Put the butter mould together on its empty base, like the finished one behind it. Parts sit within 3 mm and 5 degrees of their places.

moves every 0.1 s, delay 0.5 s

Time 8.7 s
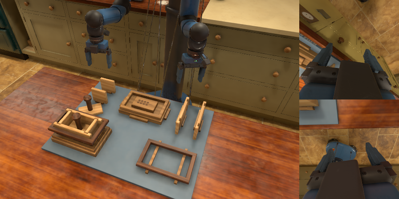C544 R435666493498599489402500520094e459623574 L544666463493599489597509521094e548632546

hold
R500497500
R500492499499500500500
R498484494496501501500
R495476487493502502500
R494474481490503503500
R493476476487504503500
R492479475486503503500
R493482477487503503500
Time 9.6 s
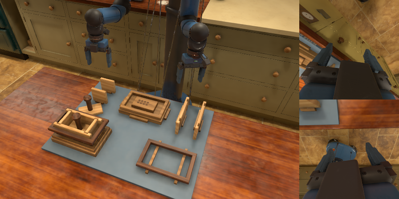C544 R435664492498599488402500520094e459623574 L544667463493599489597509521094e548632546

R495487483490502502500
R497493489494501502500
R498496495497501501500
hold
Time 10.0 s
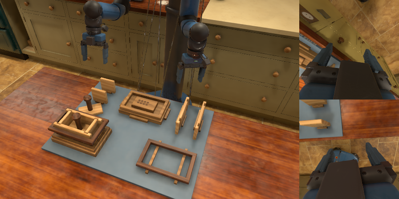C544 R433653483493596472403500525094e458622573 L544667463493599489597509521094e548632546

R500500500
hold
R500500500
B501503504
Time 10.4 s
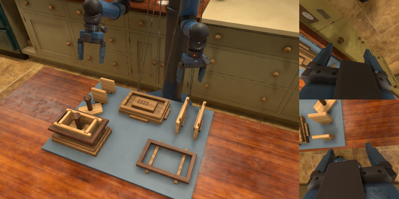C544 R431648476489591460404500528094e458622572 L544667463493599489597509521094e548632546

B503512515
B505524530
B507536543
B508546555
B509553563
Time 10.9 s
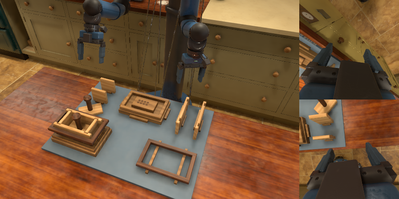C544 R431648476489591460404501528094e458622572 L544667463493599489597509521094e548632546

B509557569
B509557570
B509555569
R499498504499500500500 B508551564
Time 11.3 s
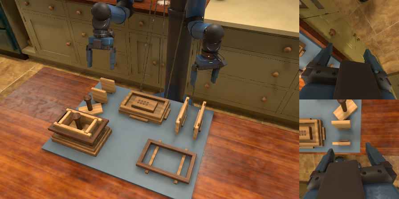C544 R449648458494591458402501518094e465622559 L563666457495599488595509531094e557632540

B507546556
B507537546
B506527534
B503515520
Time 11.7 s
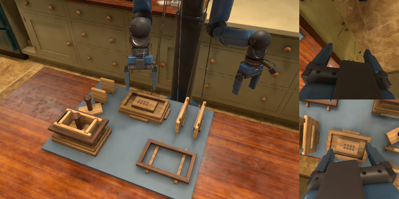C544 R496649424502591459400501496094e489622528 L608667447497599488586509550094e582632528

hold
hold
hold
hold
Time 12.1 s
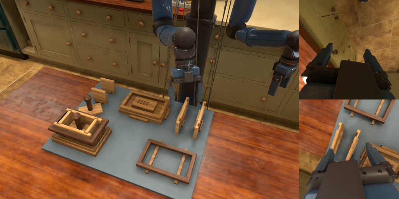C544 R536648407508591459402500480094e513622507 L643667448498599487577510563094e605632523

hold
hold
hold
hold
